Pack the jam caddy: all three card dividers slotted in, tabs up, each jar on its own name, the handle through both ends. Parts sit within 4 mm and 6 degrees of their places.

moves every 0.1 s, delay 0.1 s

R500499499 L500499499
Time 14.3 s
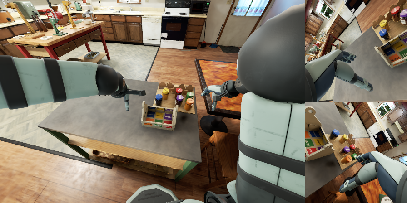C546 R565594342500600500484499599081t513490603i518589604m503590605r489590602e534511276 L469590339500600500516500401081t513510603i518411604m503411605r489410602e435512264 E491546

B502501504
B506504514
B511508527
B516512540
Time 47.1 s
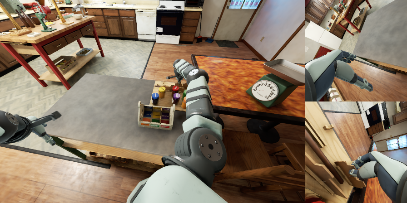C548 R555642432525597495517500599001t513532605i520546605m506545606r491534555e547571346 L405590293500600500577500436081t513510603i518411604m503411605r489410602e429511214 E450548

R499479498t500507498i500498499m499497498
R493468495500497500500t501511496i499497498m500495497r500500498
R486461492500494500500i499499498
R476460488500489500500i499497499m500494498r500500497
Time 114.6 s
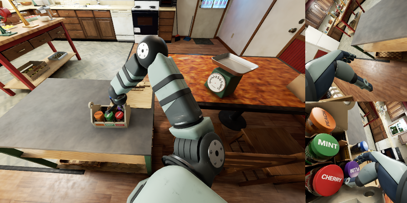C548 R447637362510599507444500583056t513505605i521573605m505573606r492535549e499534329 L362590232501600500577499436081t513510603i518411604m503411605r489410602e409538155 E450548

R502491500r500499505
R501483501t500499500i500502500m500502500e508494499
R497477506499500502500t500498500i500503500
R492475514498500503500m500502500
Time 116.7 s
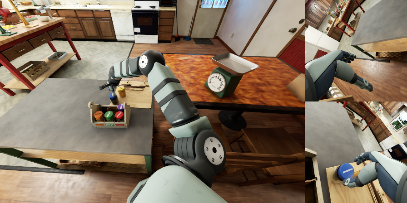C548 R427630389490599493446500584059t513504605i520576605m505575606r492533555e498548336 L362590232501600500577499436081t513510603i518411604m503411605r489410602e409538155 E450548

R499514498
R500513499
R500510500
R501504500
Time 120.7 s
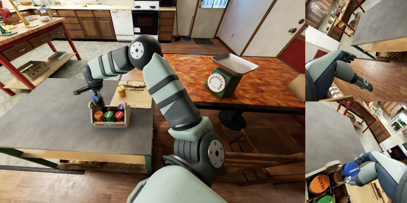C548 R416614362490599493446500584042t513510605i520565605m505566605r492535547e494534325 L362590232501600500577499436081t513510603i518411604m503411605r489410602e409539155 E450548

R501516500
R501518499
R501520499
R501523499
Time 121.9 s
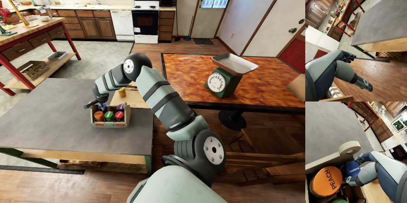C548 R415636362490599493446501584042t513510605i520565605m505566605r492535547e488546328 L362590231501600500577499436081t513510603i518411604m503411605r489410602e409539155 E450548

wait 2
R502500500t501521496i499490498m500489497r500501500
Rt500507500i500497500m500496500r500501500
Rt500499500i500501500m500501500r500499500
Rr500499500
Ri500501500m500501500
Rt499500500i500501500m500501500
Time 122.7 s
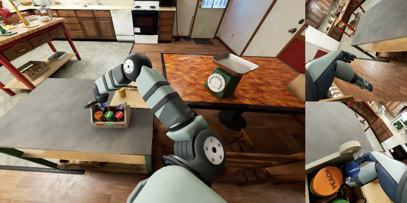C548 R415637362491599493446501584046t513507605i521566605m505567605r492535547e488546329 L362590232501600500577499436081t513510603i518411604m503411605r489410602e409539155 E450548

Rt500498500i500503500m500503500
Rt500495500i499507500m500506500r500500502
Rt499496500i499506500m500505500r500499505
Rt500499500r500499506
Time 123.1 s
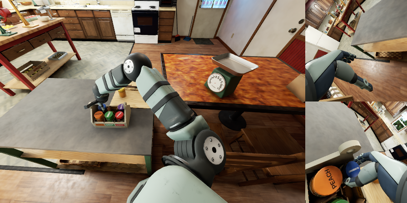C548 R415637362491599493446501584055t513504605i520572605m505572605r492535549e488546328 L362590232501600500577499436081t513510603i518411604m503411605r489410602e409539155 E450548

R501497500t500502500i500501500
R501489500t500502500r500500504
R502481502t500499500i500503500m500503500
R506476510501499499500
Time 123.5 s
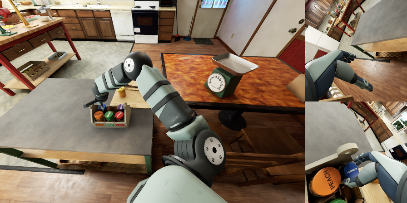C548 R415632363491599493446501584056t513505605i520573605m505573605r492534555e489544328 L362590232501600500577499436081t513510603i518411604m503411605r489410602e409539155 E450548

R512476521
R519483533501498498500
R524492543502498498500
R525495548502498498500
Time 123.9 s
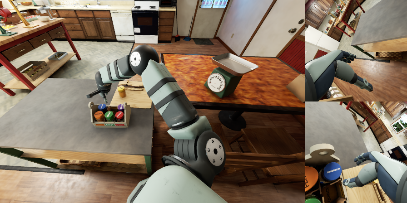C548 R422625377494600495444500583059t513504605i520576605m505575605r492534555e495541331 L362590232501600500577499436081t513510603i518411604m503411605r489410602e409539155 E450548

R526496548502497497500
R526496547502497497500
R525496546502497498500
R523497542503498498500
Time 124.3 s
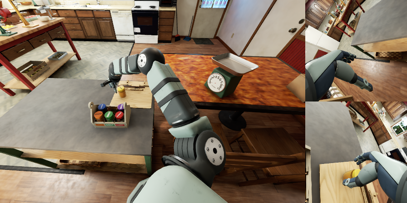C548 R433624398498600498440500580059t513504605i520576605m505575605r492534555e499546336 L362590232501600500577499436081t513510603i518411604m503411605r489410602e409539155 E450548

R521502536502498498500
R512508522501499499500
R505512509
R502508501
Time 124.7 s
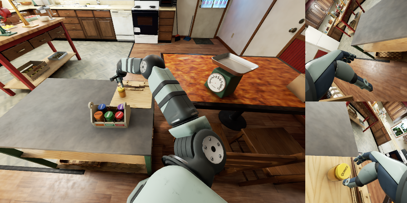C548 R439627408500600500439500579059t513504605i520576605m505575605r492534555e499553338 L362590231501600500577499436081t513510603i518411604m503411605r489410602e409539154 E450548

R501502499
hold
hold
R501500499
hold
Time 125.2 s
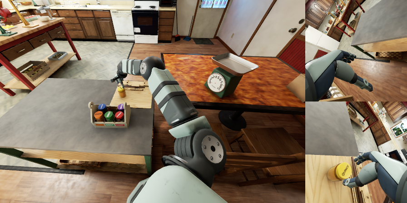C548 R439628409500600500439500579059t513504605i520576605m505575605r492534555e499554339 L362590231501600500577499436081t513510603i518411604m503411605r489410602e409539155 E450548

R501500498
R501500498
hold
hold
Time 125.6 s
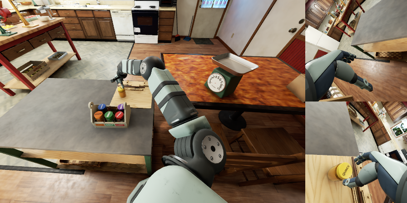C548 R439628408500600500439500579059t513504605i520576605m505575605r492534555e499554339 L362590231501600500577499436081t513510603i518411604m503411605r489410602e409539155 E450548

R499504497
R497508496
R497512496
R499514498
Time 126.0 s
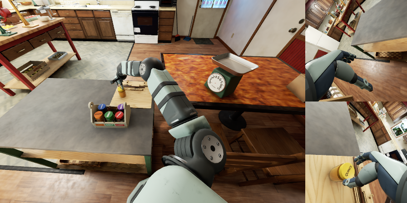C548 R438631407500600500439500579059t513504605i520576605m505575605r492534555e498555339 L362590232501600500577499436081t513510603i518411604m503411605r489410602e409539155 E450548

R501513499500499500500
R502510500
R502505500
hold
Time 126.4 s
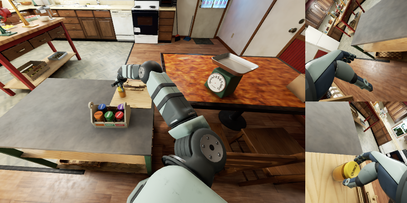C548 R438636407500600500438500579059t513504605i520576605m505575605r492534555e498558339 L362590231501600500577499436081t513510603i518411604m503411605r489410602e409539155 E450548

hold
Rt500501500i500498500m500498500
Rt500505500i500495500m500495500
hold
Ri500495500m500495500
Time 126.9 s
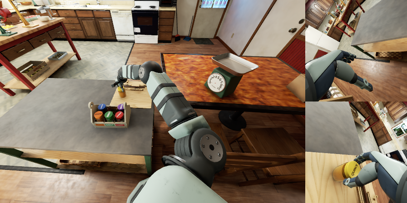C548 R438636407500600500438500579052t513507605i520572605m505572605r492534555e498558339 L362590231501600500577499436081t513510603i518411604m503411605r489410602e409539155 E450548

Rt500504500i500495500m500495500
Rt500504500i500495500m500495500
Rt500504500i500495500m500495500
Ri500498500m500498500
Rt500514498i500494499m500494498r500500499
Rt501524496i499490499m500490497r500500497
R501497499t501526494i499488498m500488496
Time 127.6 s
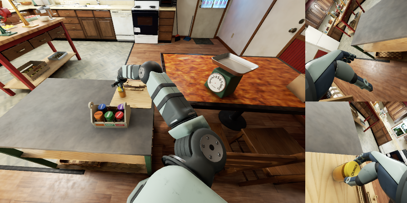C548 R438636407500600500438500579044t513510605i520567605m505567605r492534555e498558339 L362590231501600500577499436081t513510603i518411604m503411605r489410602e409539155 E450548

R501489499t502527494i499486498m500486497
R501479499r500500498
R501466497m500485496r500500498
R500459491r500500498
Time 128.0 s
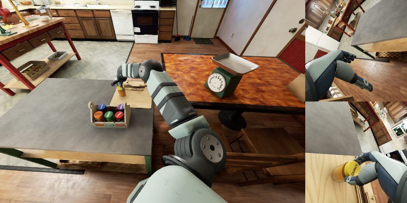C548 R438631407500600500438500579043t513511605i520566605m505567605r492534552e499553338 L362590231501600500577499436081t513510603i518411604m503411605r489410602e409539154 E450548

R498465475
R496476459m500486496r500500498e509468489
R494482450e508470487
R494484448e505473486
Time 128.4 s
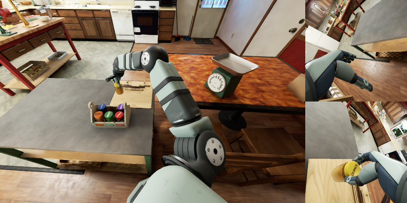C548 R436618394500600500438500579042t513511605i520566605m505567605r492534550e503538333 L362590231501600500577499436081t513510603i518411604m503411605r489410602e409538155 E450548

R494485448r500501498
R494485449499501499500
R494486451
R495490457
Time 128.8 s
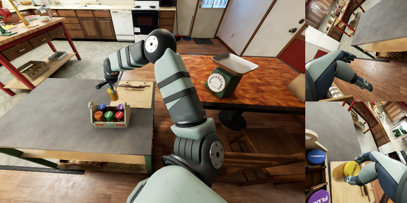C548 R433612372501600500439501579042t513511605i521566605m505567605r492535547e504527325 L362590231501600500577499436081t513510603i518411604m503411605r489410602e409538155 E450548

R498499473r499501499
R500507488
R501507497
hold
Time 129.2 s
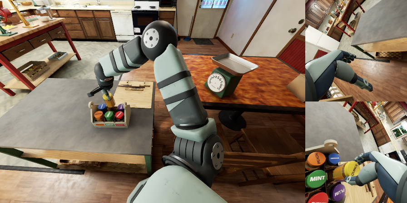C548 R432612362501600499439501579042t513511605i521566605m505567605r491536547e503526324 L362590232501600500577499436081t513510603i518411604m503411605r489410602e409538155 E450548

hold
hold
hold
R501499500
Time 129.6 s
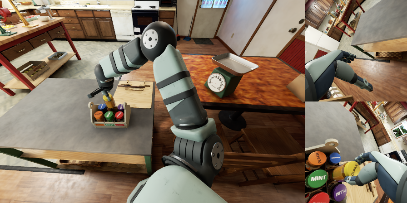C548 R432613362501600499439501579042t513511605i521566605m505567605r491536546e503526324 L362590232501600500577499436081t513510603i518411604m503411605r489410602e409538155 E450548

R501499501
hold
hold
hold
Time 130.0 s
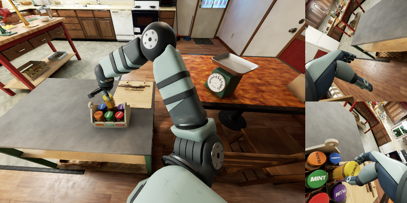C548 R431613362501600499439501579042t513511605i521566605m505567605r491536546e503526324 L362590232501600500577499436081t513510603i518411604m503411605r489410602e409538155 E450548

R501504500501500501500
R501510500t503527494
R501514500
R501516500
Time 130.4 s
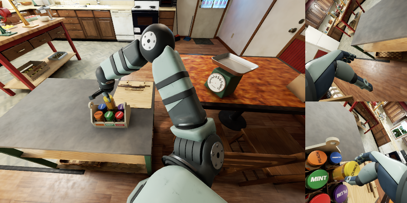C548 R431617362500600500439500579043t514511605i521566605m505567605r491536546e502528325 L362590232501600500577499436081t513510603i518411604m503411605r489410602e409538155 E450548

R501519499
R501520499
R501522500501499500500
R501523500
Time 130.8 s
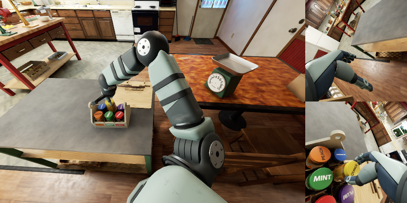C548 R431626362500600500439500579042t514511605i521566605m505566605r491536546e499533327 L362590232501600500577499436081t513510603i518411604m503411605r489410602e409538155 E450548

R501522500
R501520500
R501514500
R501508500
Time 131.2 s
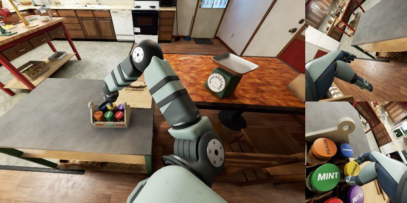C548 R431636362500600501438500579042t514511605i521566605m505566605r491536546e495538329 L362590231501600500577499436081t513510603i518411604m503411605r489410602e409538155 E450548

hold
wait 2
R501500499
Rt501521496i498490498m500490497
Rt500507500i499497500m500496500
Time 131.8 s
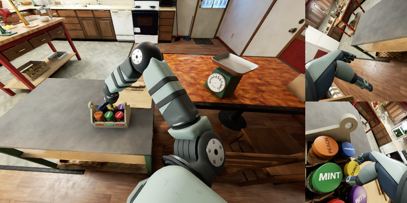C548 R431636362500600501438499579043t514511605i520566605m505567605r491536546e495539329 L362590232501600500577499436081t513510603i518411604m503411605r489410602e409538155 E450548

Rt500499500i500501500m500501500
hold
Ri500501500m500501500
Rt500499500
R502500500t500497500i500503500m500502500
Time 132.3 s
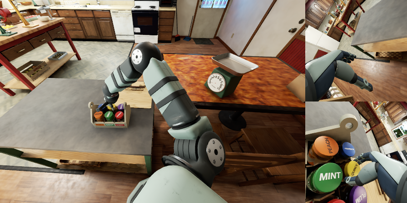C548 R431636362500600501438499579047t514509605i520568605m505569606r491536546e495539329 L362590232501600500577499436081t513510603i518411604m503411605r489410602e409538155 E450548

Rt500494500i500506500m500506500r500499503
Rt500496500r501498505
Rt499498500i500502500m500503500r501498506
R501498500t499501500m500499500r500499505
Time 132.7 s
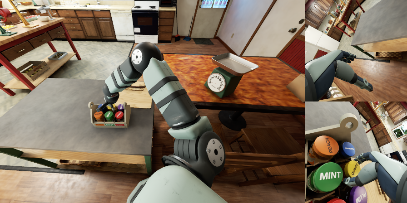C548 R431637362500600501438500579056t514505605i520574605m505574606r491535550e495539329 L362590232501600500577499436081t513510603i518411604m503411605r489410602e409538155 E450548

R501490500r500500504
R501480500r500500503
R501466500
R501455500e515479492
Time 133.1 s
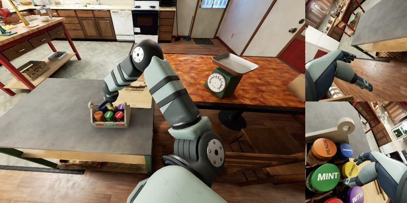C548 R431631362500600501438500579054t513506605i520573605m505573606r492534555e498534327 L362590232501600500577499436081t513510603i518411604m503411605r489410602e409538155 E450548

R502452499
R502454499
R501464500
R501476500
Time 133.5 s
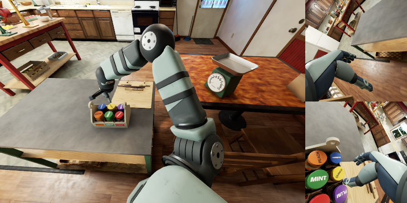C548 R431611362500600501438499579054t513506605i520573605m505573606r492534555e504525323 L362590232501600500577499436081t513510603i518411604m503411605r489410602e409538155 E450548

R500488500
hold
hold
R502500500
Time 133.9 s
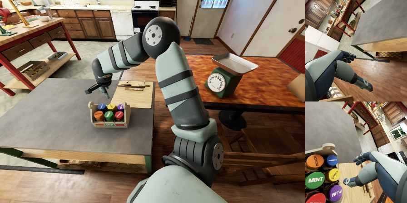C548 R431606362500600501438499579054t513506605i520573605m505573606r492534555e505523322 L362590232501600500577499436081t513510603i518411604m503411605r489410602e409538155 E450548

hold
hold
hold
R502499500
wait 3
B502502501
